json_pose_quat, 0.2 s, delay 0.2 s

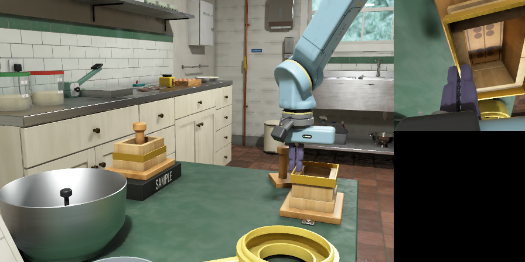R 462 -9 92, -1 0 -100, -100 -1 1, 2. Camera 337 821 320, 39 -90 -18, -92 -40 0
{"arm": {"position": [0.462, -0.009, 0.092], "rotation": [0.004, 0.712, -0.702, -0.004], "gripper": 0.002}}

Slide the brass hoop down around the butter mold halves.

{"arm": {"position": [0.459, -0.009, 0.091], "gripper": 0.024}}
